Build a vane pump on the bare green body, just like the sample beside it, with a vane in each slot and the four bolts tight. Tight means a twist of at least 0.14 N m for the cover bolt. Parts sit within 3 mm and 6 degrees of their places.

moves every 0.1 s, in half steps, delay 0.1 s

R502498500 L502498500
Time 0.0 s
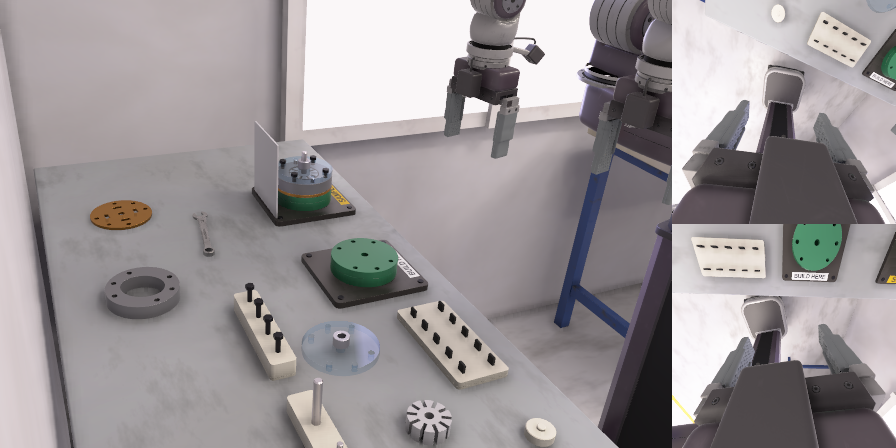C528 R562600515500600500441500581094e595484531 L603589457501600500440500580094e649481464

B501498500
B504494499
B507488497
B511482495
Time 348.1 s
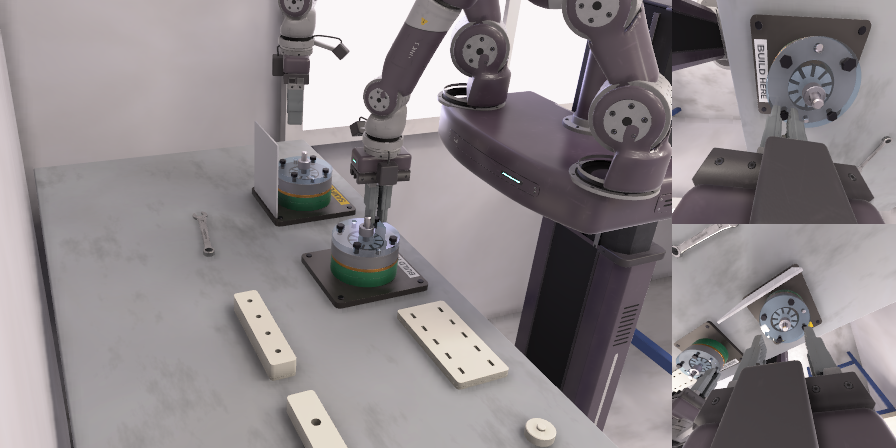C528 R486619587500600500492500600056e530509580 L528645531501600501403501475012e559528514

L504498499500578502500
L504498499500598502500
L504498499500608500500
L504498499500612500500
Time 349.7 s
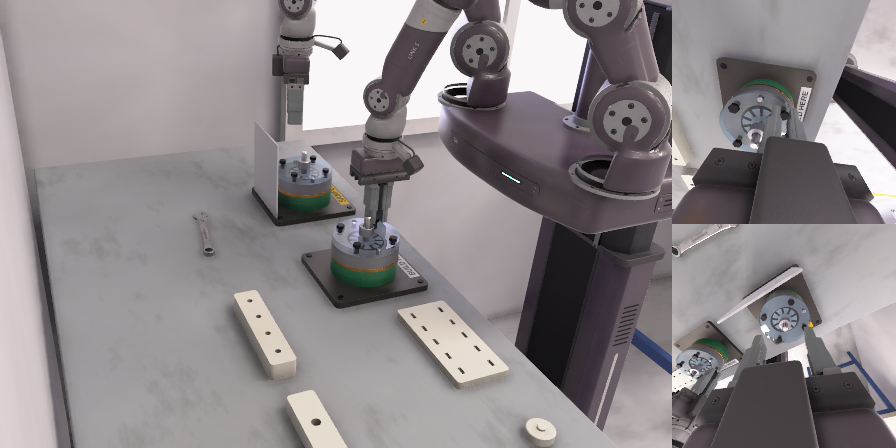C528 R486619587500600500492500600056e531509580 L528645531501600501596499527012e560528514

L504498499500610500500
L504498499500610502500
L504498499500610502500
L504498499500610502500
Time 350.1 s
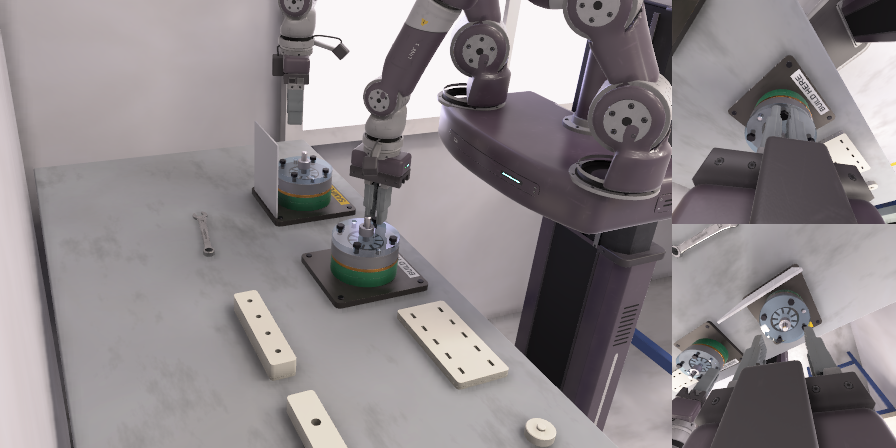C528 R486619587500600500492500600056e531509580 L528646531501600501585500447012e560529514

L504500499500612502500
L504500499500608502500
L504500499500596500500
L504500499500580500500
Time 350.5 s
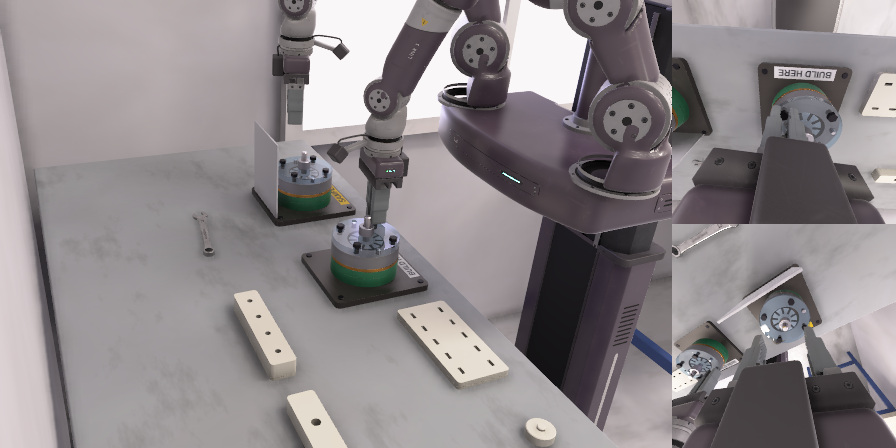C528 R486619587500600500492500600056e531509580 L528646531501600501512501401012e560529514

L504498499500560500500
L504498499500542500510
L504498499500522500508
hold
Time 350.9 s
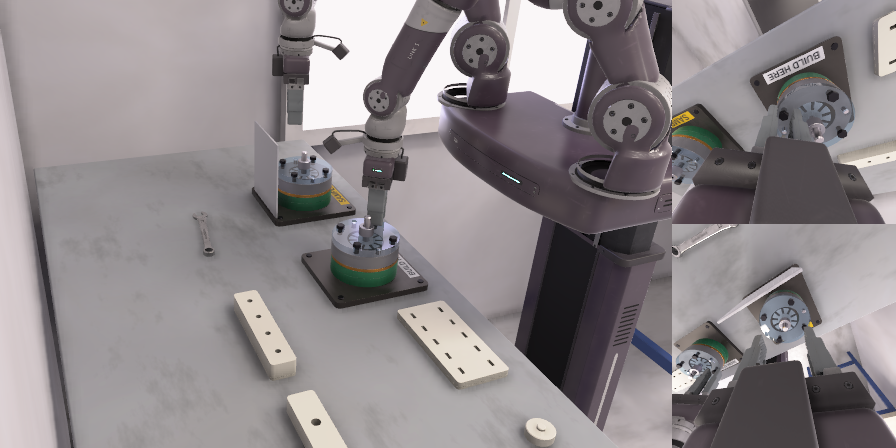C528 R486619587500600500492500600056e530509580 L528646531501600500479501402022e560529514

hold
L502500498500498502500
L502500498500484502500
L502498498500466500500
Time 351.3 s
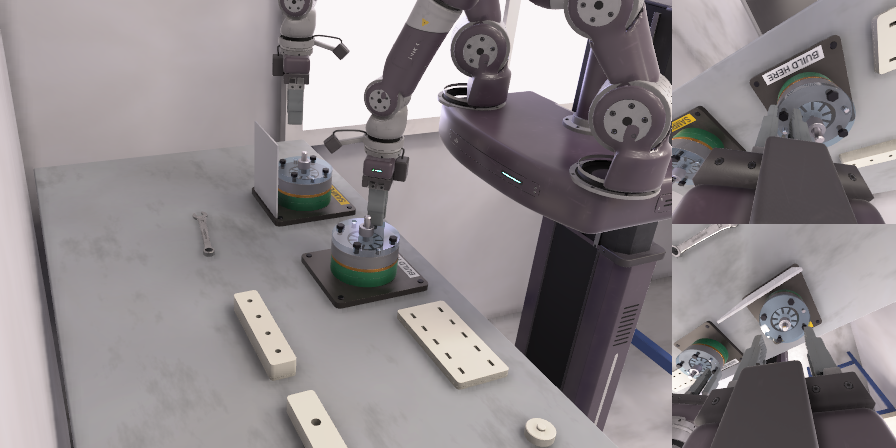C528 R486619587500600500492500600056e530509580 L528646531501600501480501402020e560529514

L502496500500440500500
L502498500500418500500
L502498500500402500500
L502498500500394500500
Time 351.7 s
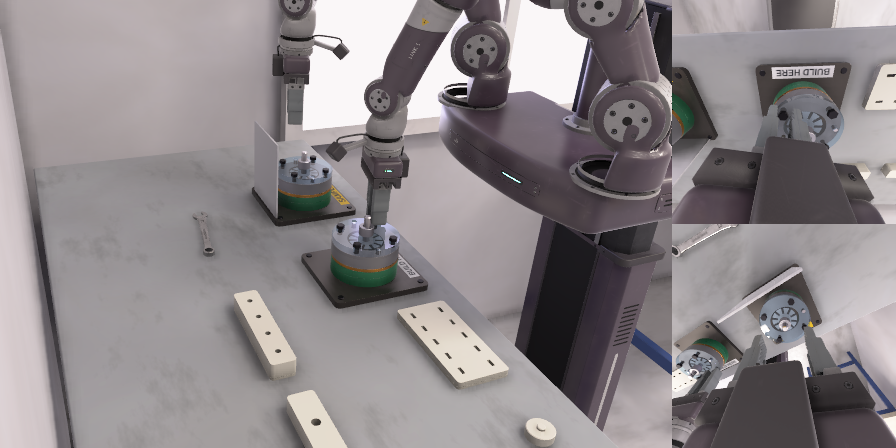C528 R486619588500600500492500600056e530509580 L528646531501600500529500404020e560529514

L504498499500390500500
L504500499500392500500
L504500499500390498500
L502498500502390498500
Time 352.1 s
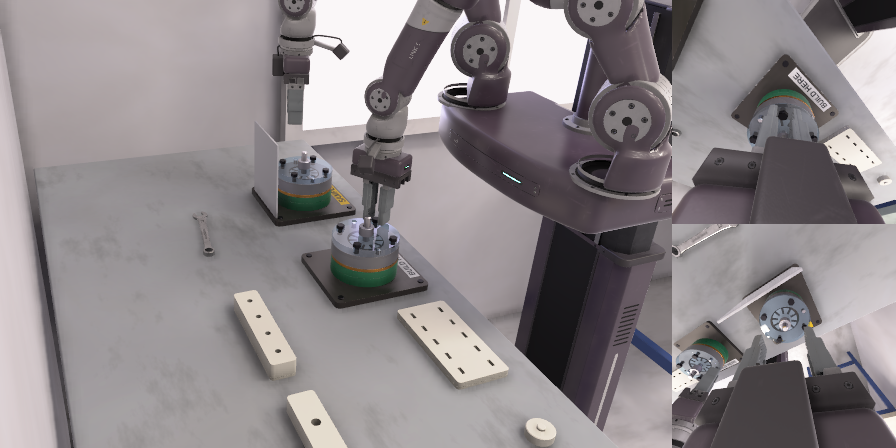C528 R486619587500600500492500600056e530509580 L528646531501600500594499466020e560529514

L502498498500390500500
L502498498500390500500
L504498499500392500500
L504498499500392500500
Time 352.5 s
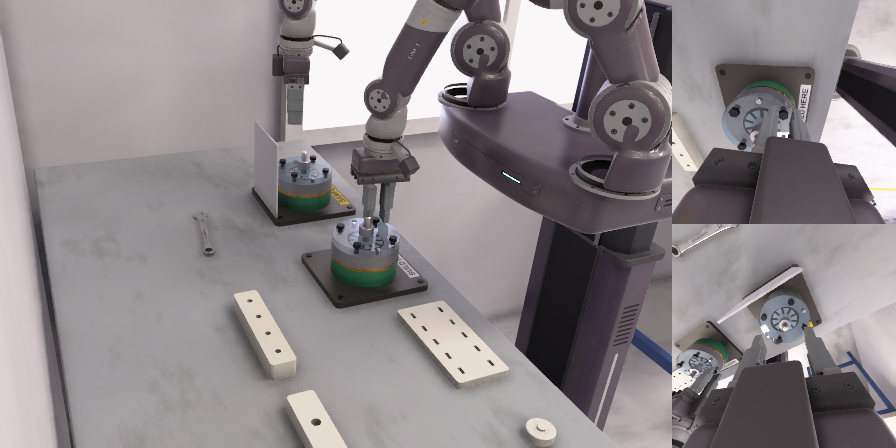C528 R486619587500600500492500600056e530509580 L528645531501600500589499546020e560528514

L502498500500390500500
L502498500500390500500
L502500500502392500500
L504500497502390500500
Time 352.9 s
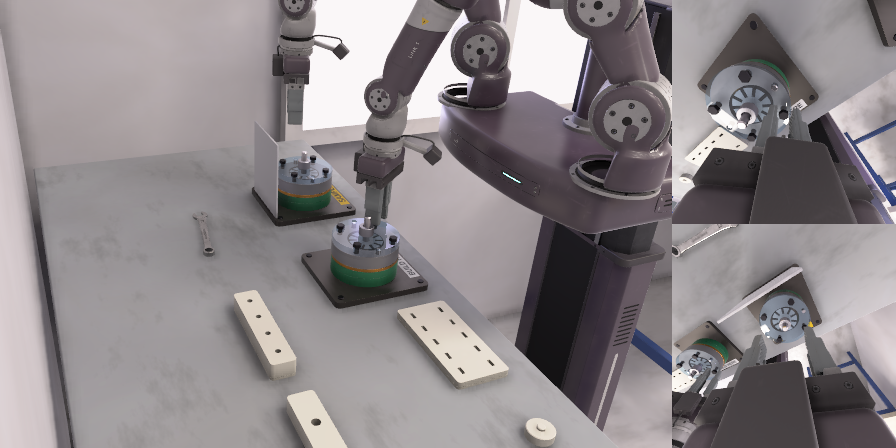C528 R486619587500600500492500600056e530509580 L528645531500600500537500593020e560528514

L504498497500388498500
L502498500500390498500
L502498500500392500500
L502498500500390500500
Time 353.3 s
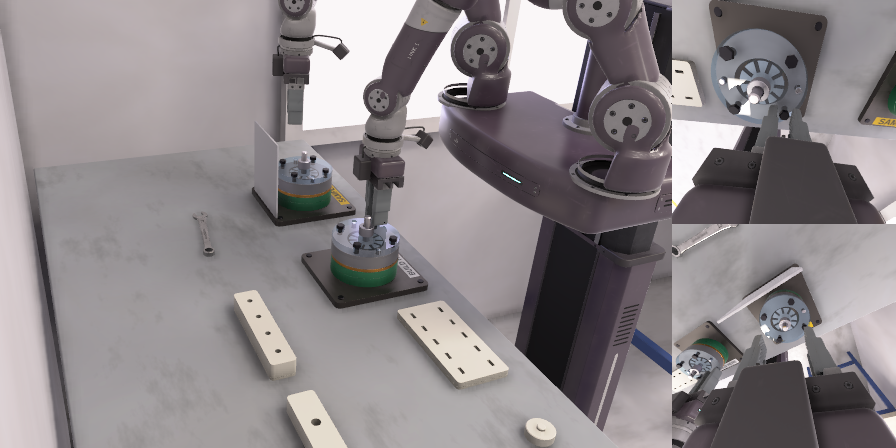C528 R486619587500600500492500600056e530509580 L528646531501600500456500590020e559529514

L502498500500390500500
L504498499500390500500
L504498499500392502500
L502498500500396502500
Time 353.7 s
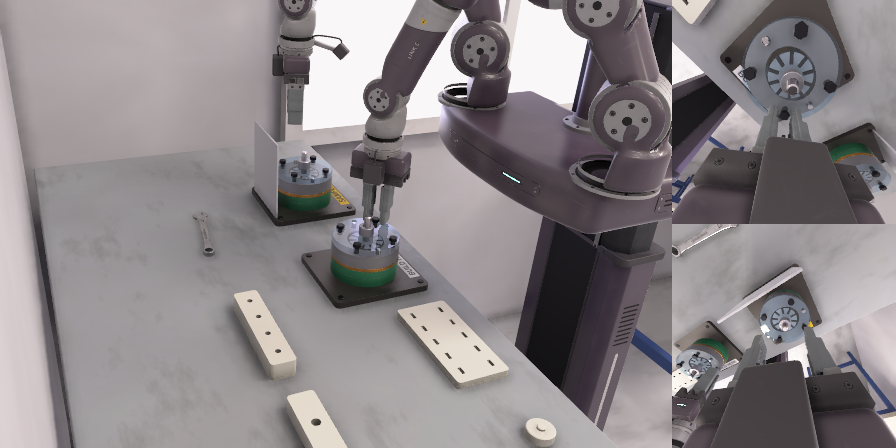C528 R486619587500600500492500600056e530509580 L528645531501600500404501528020e559529514

L502500500500414500500
L502500498500438500500
L502498498500466500500
hold
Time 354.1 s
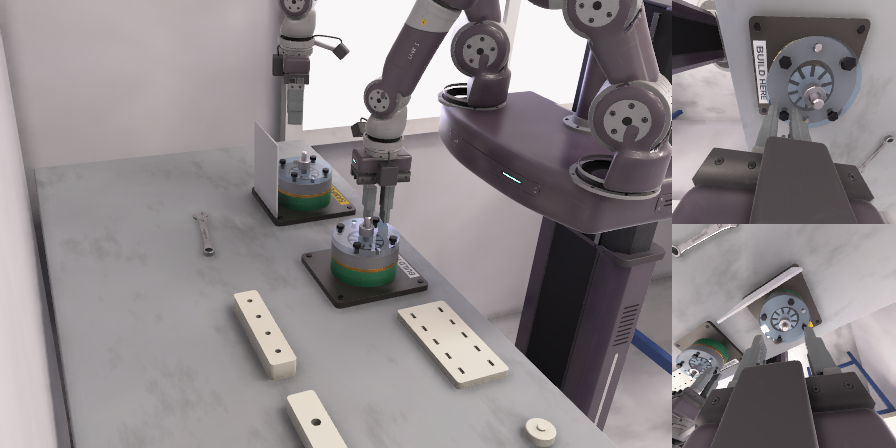C528 R486619588500600500492500600056e530509580 L528646530501600500404501472020e559529514

hold
hold
L504498499500502500480
hold
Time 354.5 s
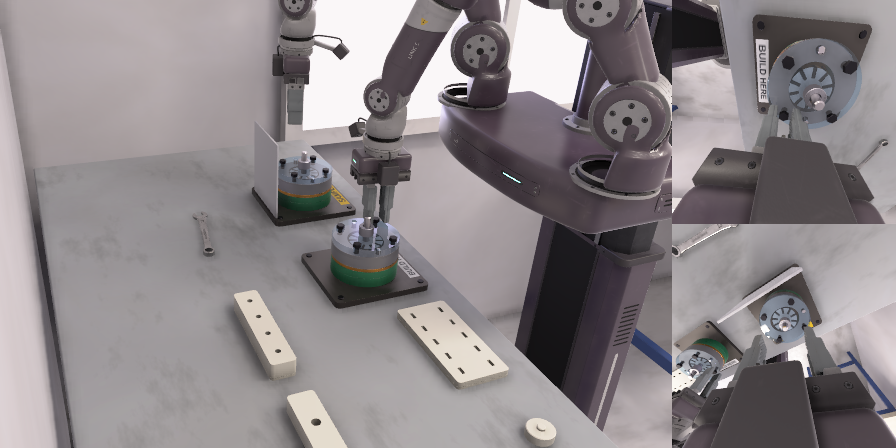C528 R486619587500600500492500600056e530509580 L528646530501600500405501470015e559529514

hold
hold
L504498499500512500500
L504498499500534500500
L504498499500560500500
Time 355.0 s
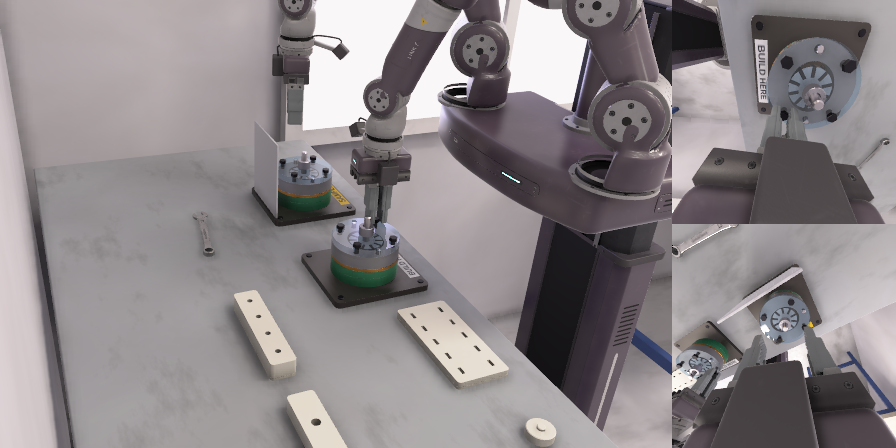C528 R486619587500600500492500600056e531509580 L528646530501600500404501473012e560528514

L504498499500584502500
L504498499500598502500
L504498499500604500500
L504498499500602500500
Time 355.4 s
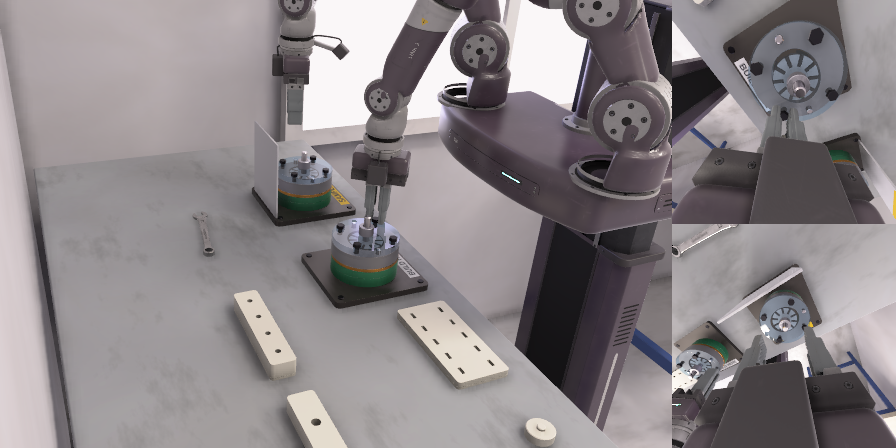C528 R486619587500600500492500600056e531509580 L528646530500600500405500531012e560528514

L504498499500602500500
L506498499500602500500
L506498499500602500500
L506498499500602500500
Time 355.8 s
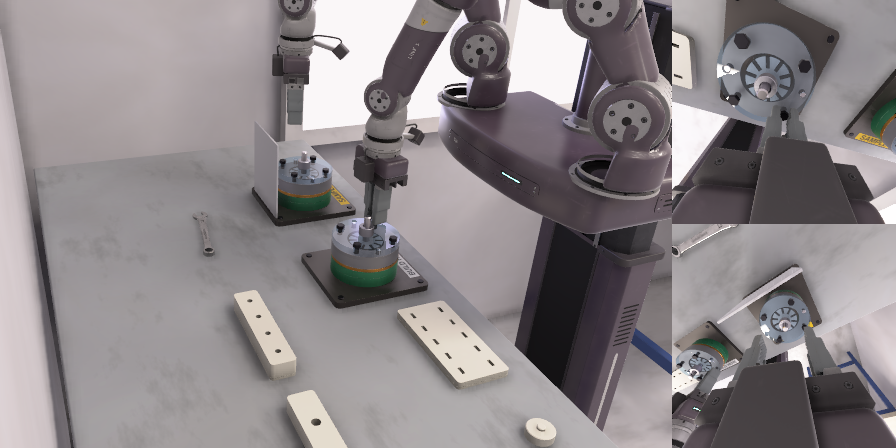C528 R486619587500600500492500600056e531509580 L527646531500600501453499588012e560528514

L506498499500602500500
L506498499498602500500
L506498497498602500500
L506498497498602500500
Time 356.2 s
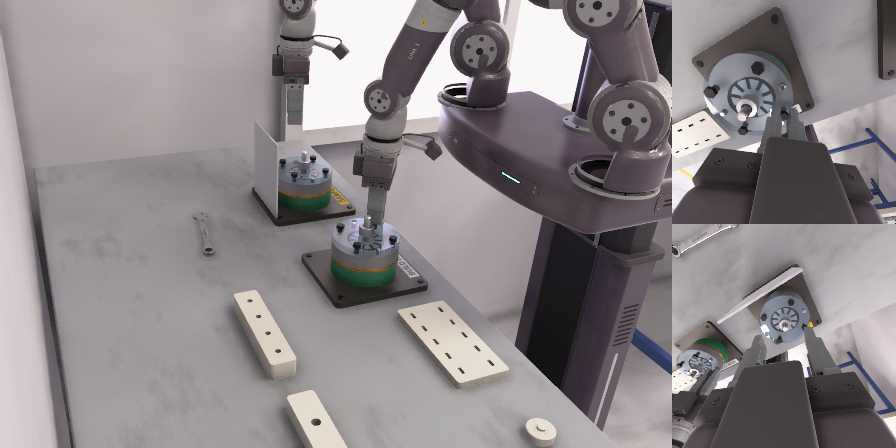C528 R486619587500600500492500600056e531509580 L527646531500600501528499596012e560528514

L506498497500602500500
L506500497500602500500
L506500497498602500500
L506500497498602500500
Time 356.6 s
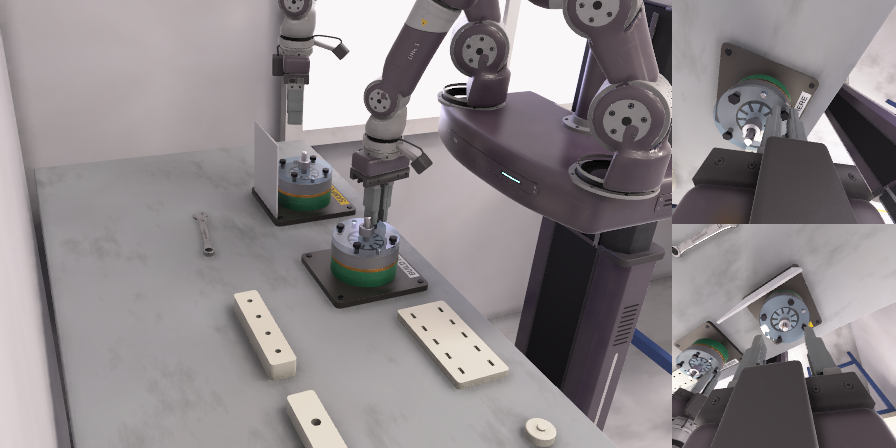C528 R486619588500600500492500600056e531509580 L528646531501600501587499549012e560529514

L506500497498602500500
L504500497500604500500
L504500497500602502500
L504500497500602502500
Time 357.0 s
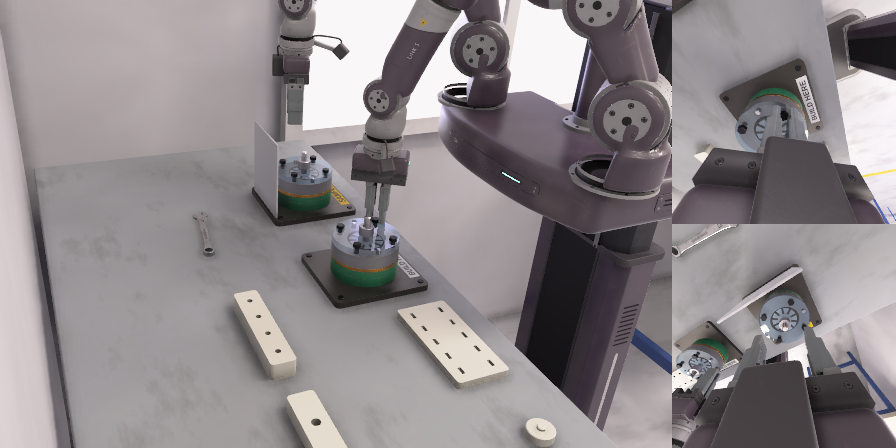C528 R486619588500600500492500600056e531509580 L528646531501600501597499475012e559529514

L504500497500604502500
L504500497498604502500
L504500497498602502500
L504500497500594500500
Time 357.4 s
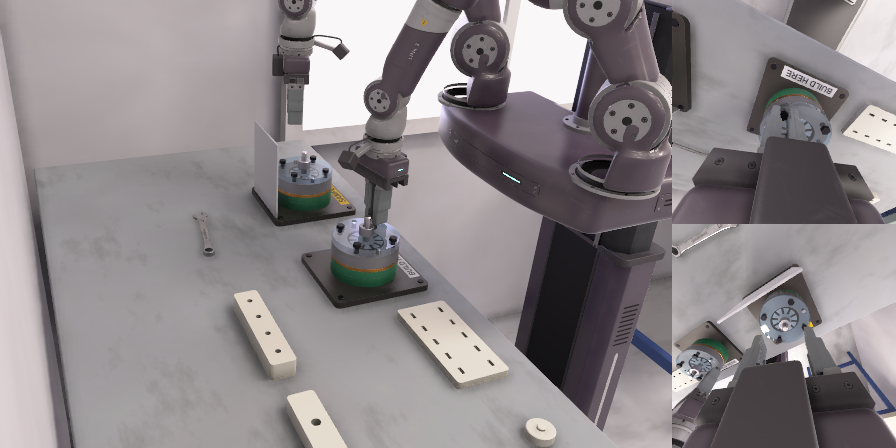C528 R486619588500600500492500600056e530509580 L528646531501600501551500414012e560529514

L504500497500584500500
L504500497500568500500
L504500497500552500500
L504500497500532500510
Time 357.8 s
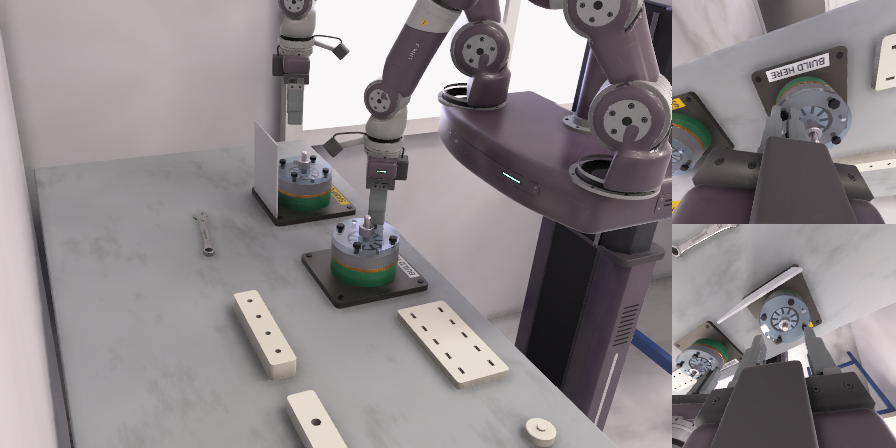C528 R486619588500600500492500600056e530509580 L528646531501600501491501400012e560529514

L504500497500514500508
L502498500
hold
L500498500500490500500
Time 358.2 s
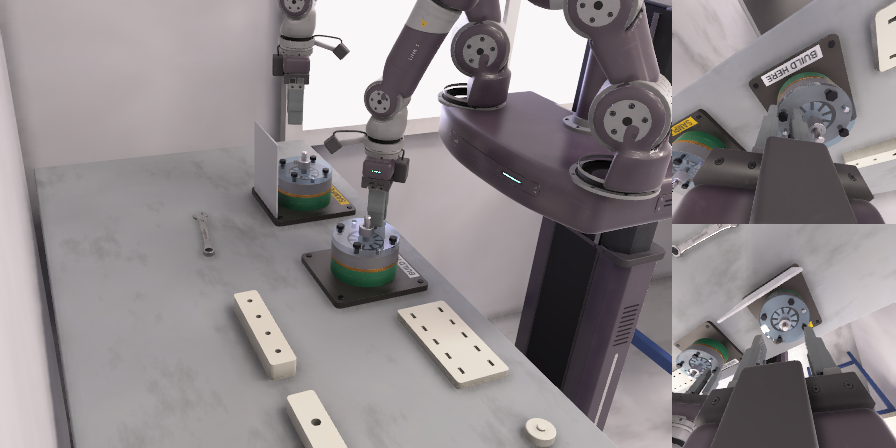C528 R486619587500600500492500600056e530509580 L528646530501600500476501403020e560529514

L502498500500476500500
L502498500500454500500
L502498500500428500500
L502498498500408500500
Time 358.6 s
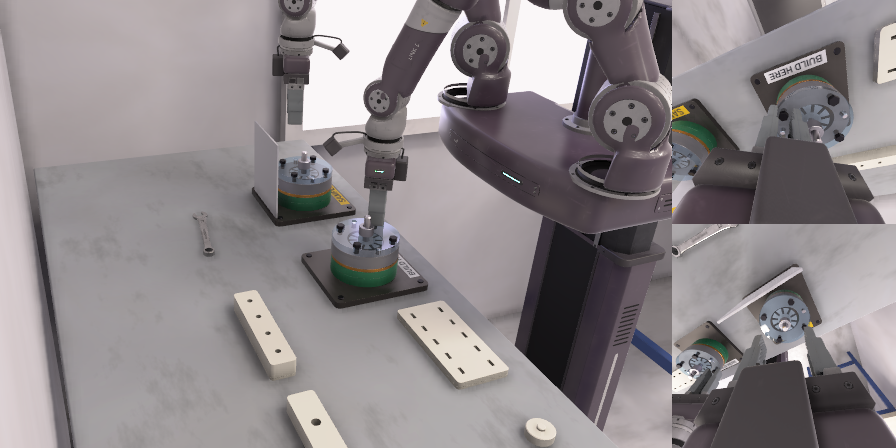C528 R486619588500600500492500600056e530509580 L528646531501600500494501400020e560529514

L504498497500398500500
L504498499500394500500
L502498500500392500500
L502498500500390500500
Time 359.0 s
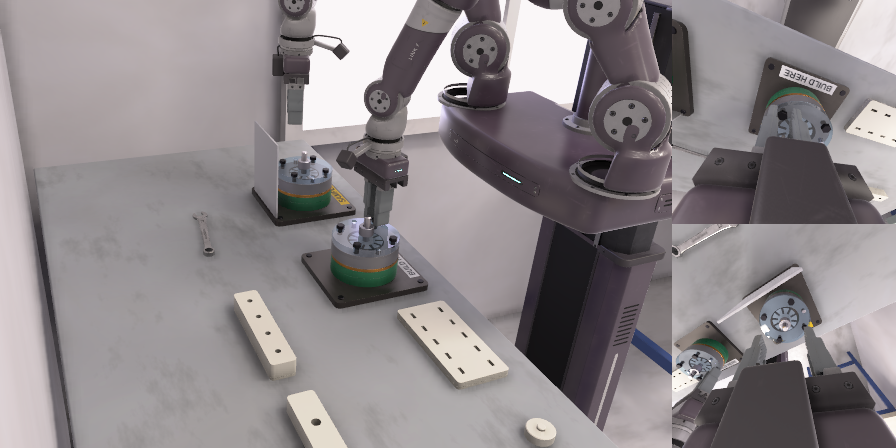C528 R486619587500600500492500600056e530509580 L528646530501600501563500422020e560529514

L504500499500390500500
L504500499500390498500
L502498500500392498500
L502498498500392500500
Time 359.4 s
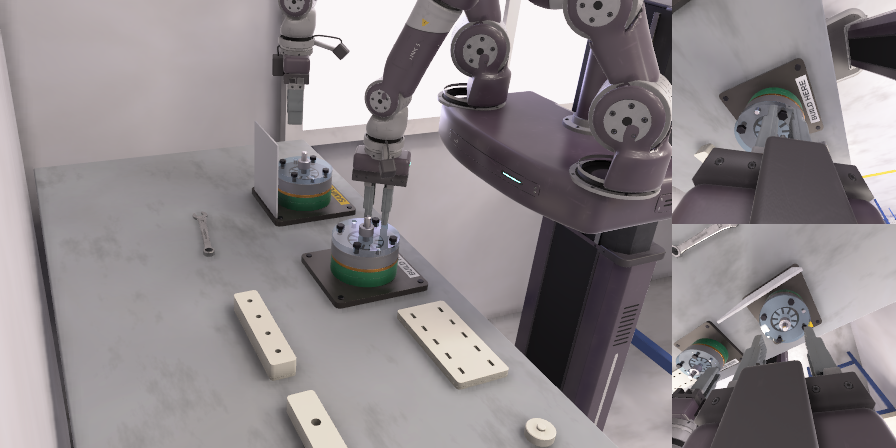C528 R486619587500600500492500600056e530509580 L528646531501600501600499494020e560529514

L502498498500392500500
L504498499500390500500
L504498499500390500500
L502500500502390500500
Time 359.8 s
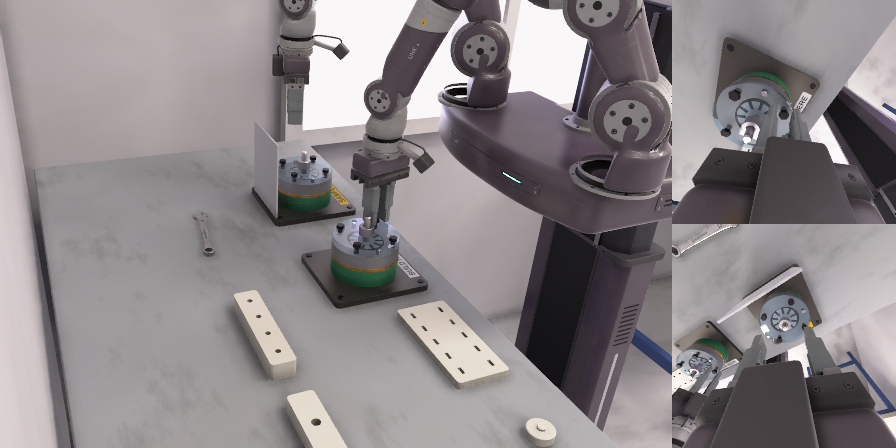C528 R486619587500600500492500600056e530509580 L528646530501600500572500569020e560529514

L502500500502390500500
L502498500500390498500
L504498499500390498500
L502498500500390500500
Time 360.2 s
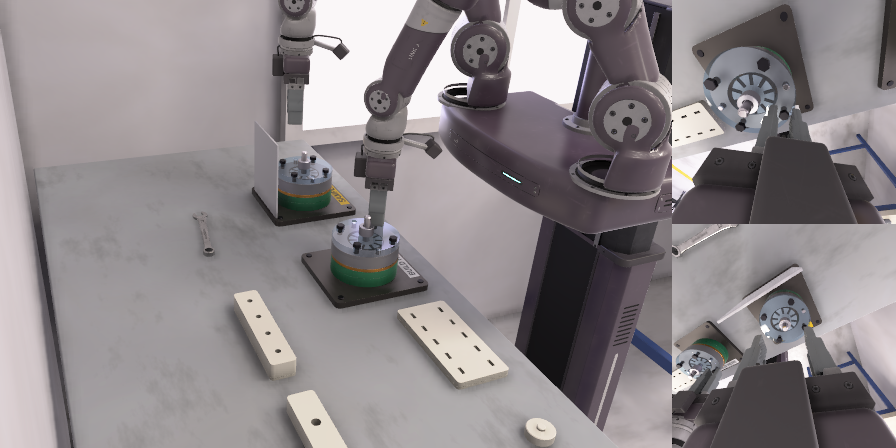C528 R486619587500600500492500600056e530509580 L528646531501600500498500600020e559529514

L502498498500392502500
L502498500500390500500
L504498499502390500500
L502498500500392500500
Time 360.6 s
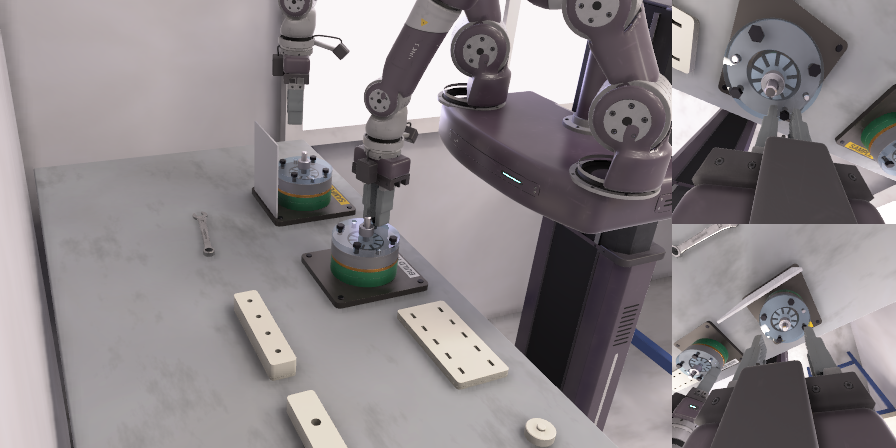C528 R486619587500600500492500600056e530509580 L528646531501600500425501566020e559529514

L502498498500390500500
L502498500500402500500
L502498500500424500500
L502498500500454500500
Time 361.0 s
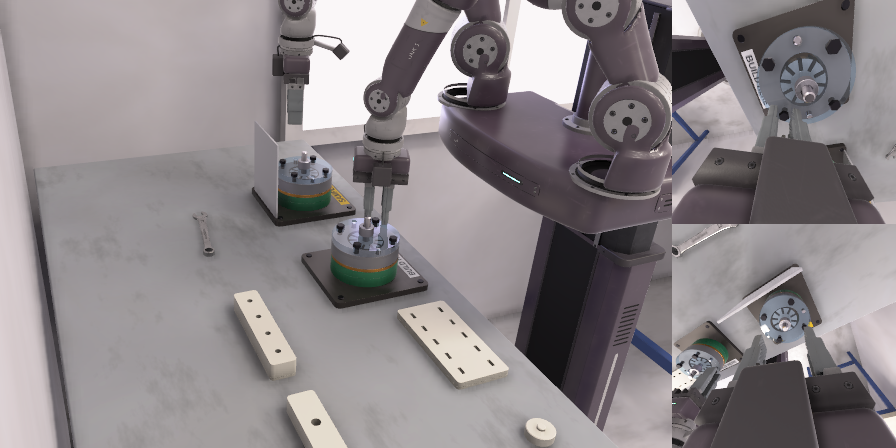C528 R486619587500600500492500600056e530509580 L528646531501600500400501493020e559529514

L504498499500480502500
hold
L502500500500500500500
hold
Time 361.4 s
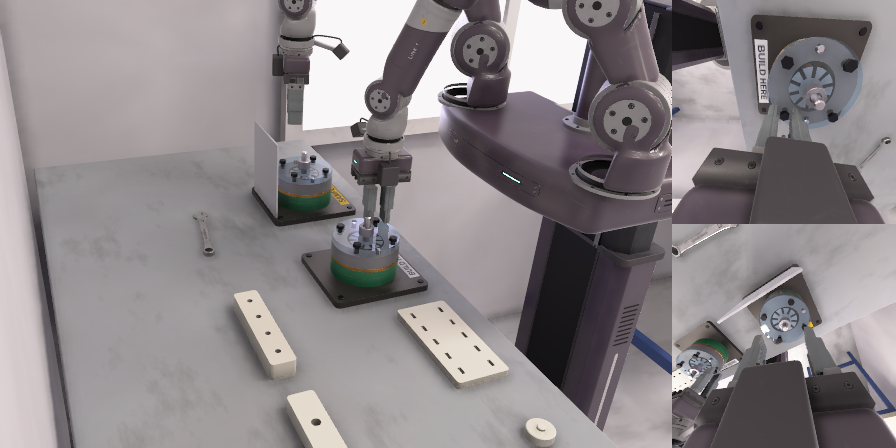C528 R486619587500600500492500600056e530509580 L528646531500600500404500472020e560528514

L502498498
L504498497500500500480
hold
L502498500
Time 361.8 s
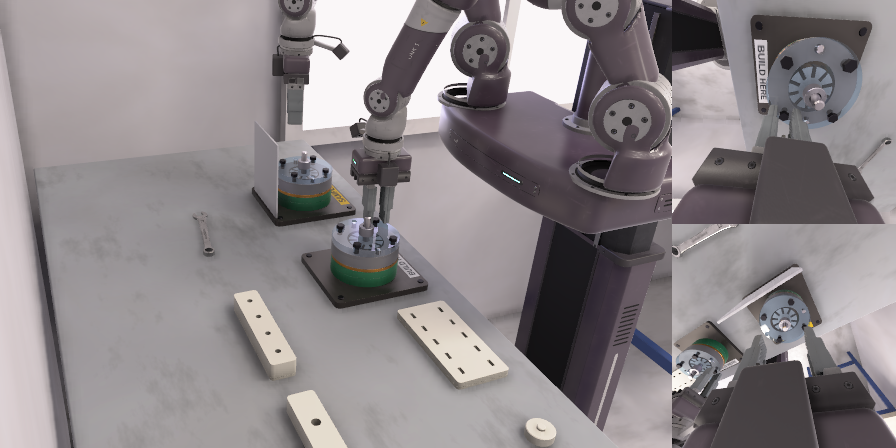C528 R486619587500600500492500600056e530509580 L528646530501600500404501472018e559529514

hold
L504498499500514500500
L504498499500536500500
L504498499500562500500
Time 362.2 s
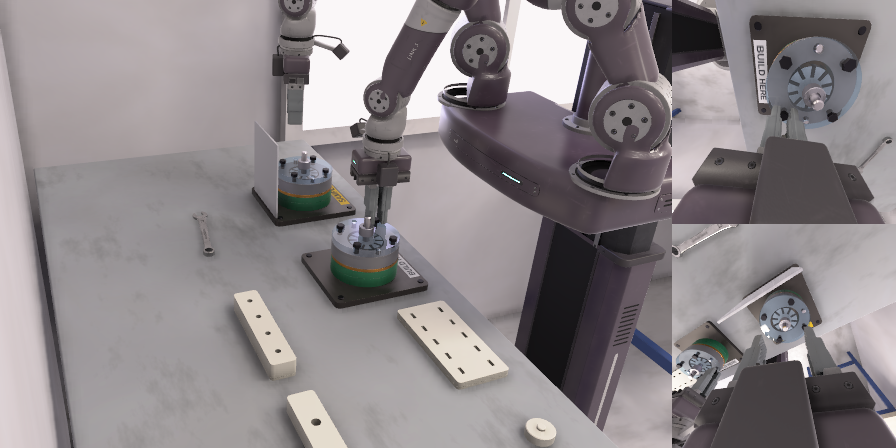C528 R486619587500600500492500600056e530509580 L528646530501600500403501476012e559529514

L504498499500588500500
L504498499500604502500
L504498499500610502500
L504498499500610500500
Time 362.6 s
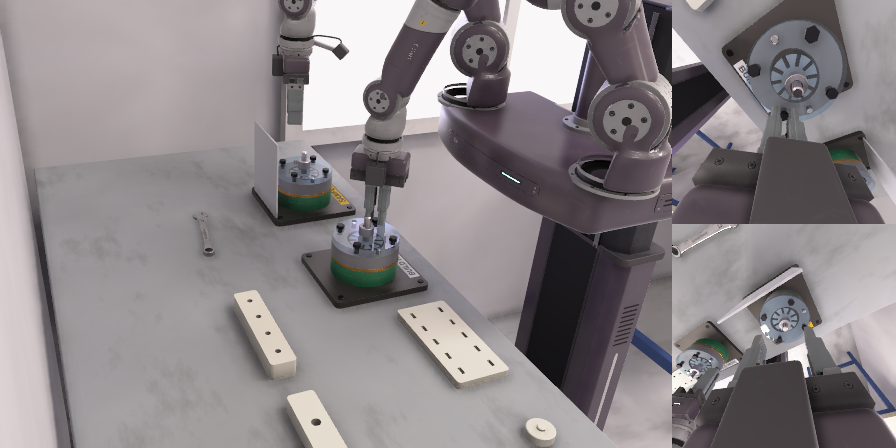C528 R486619587500600500492500600056e531509580 L528646530501600500407500536012e559529514

L506498499500612500500
L506498499500612500500
L506498499500612500500
L506498499500610500500
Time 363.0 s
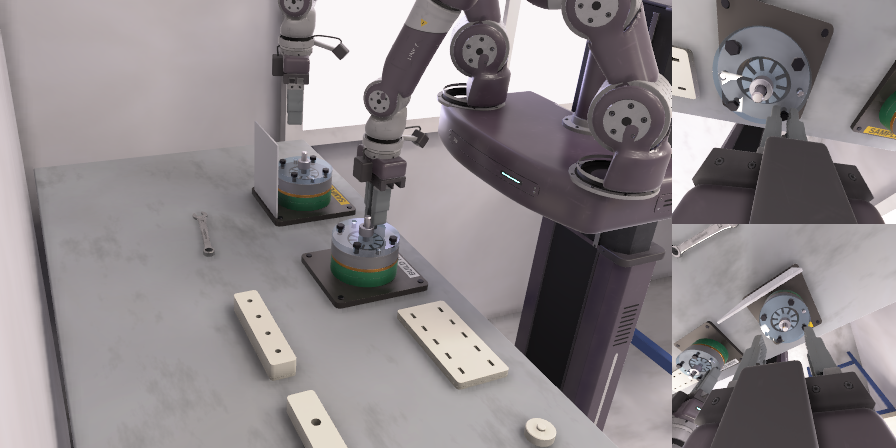C528 R486619587500600500492500600056e531509580 L527646531500600501465499594012e559529514

L506498499500610500500
L506498499498612500500
L506498497498612500500
L506498497500612500500
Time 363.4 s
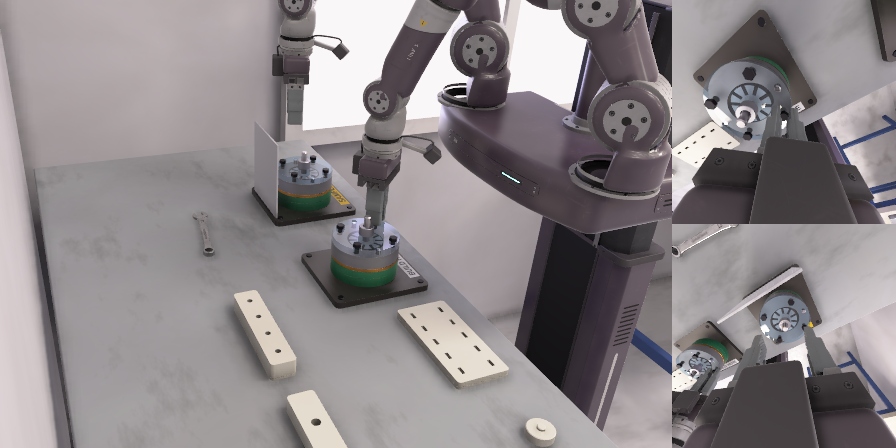C528 R486619587500600500492500600056e531509580 L527646531501600501545499589012e559529514

L506498497500610500500
L506498497500610502500
L506498497500612502500
L506498497498610500500
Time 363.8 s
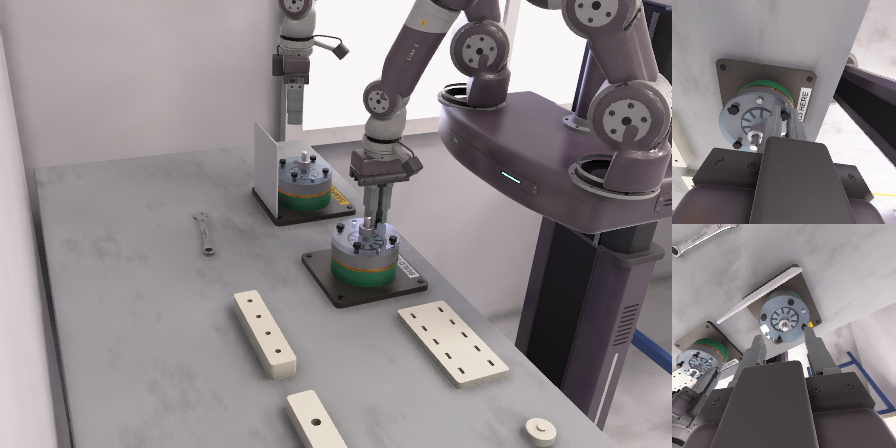C528 R486619588500600500492500600056e531509580 L528646531501600501596499526012e559529514

L504498497498612500500
L504498497498602500500
L504498497500586502500
L504498497500570502500
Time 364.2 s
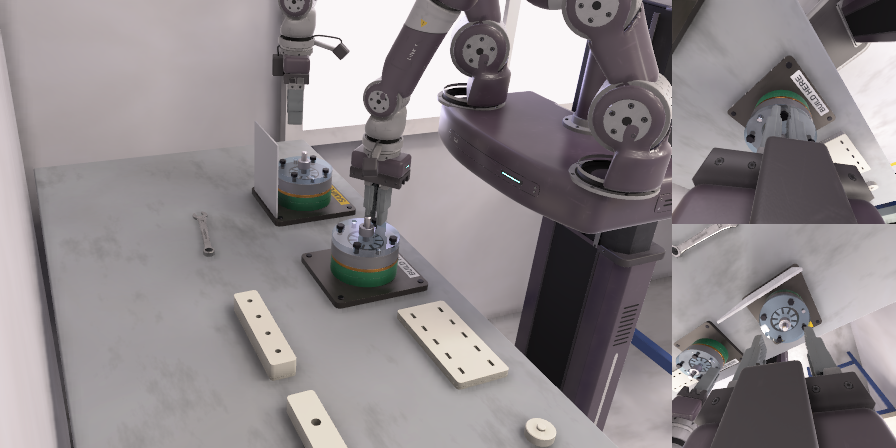C528 R486619588500600500492500600056e531509580 L528646531501600500586499448012e559529514

L504498497500552500500
L504498497500540500500
L504498497500534500500
L504498497500532500500
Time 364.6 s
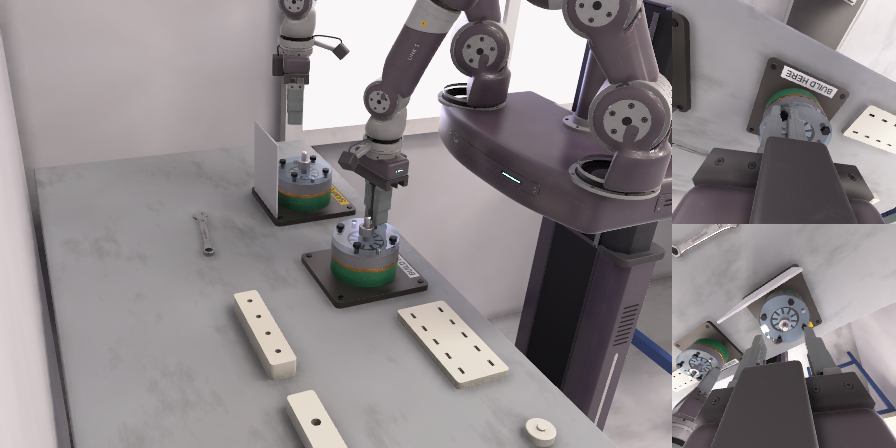C528 R486619588500600500492500600056e531509580 L528646531501600501556500417012e559529514

L504498497500532500500
L504498497500530502500
L504498497500530502500
L504498497500532500500
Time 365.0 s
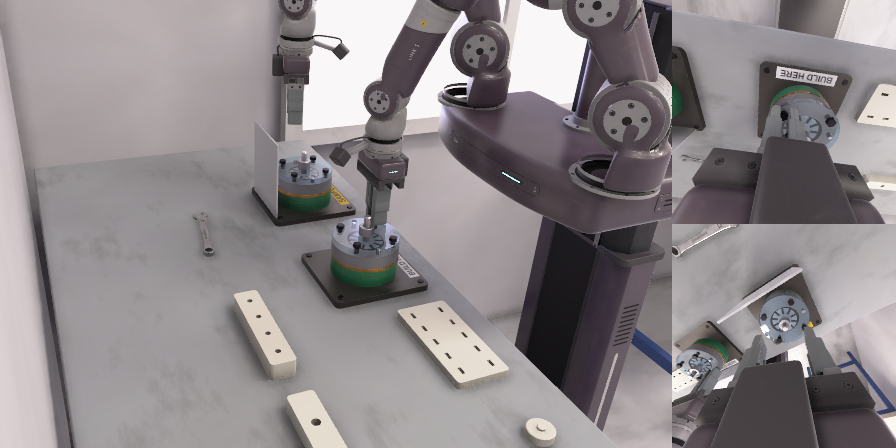C528 R486619588500600500492500600056e531509580 L528646531501600501535500406012e559529514

L504498497500532500500
L504498497500532500500
L504498497498532500500
L502498500500498500500
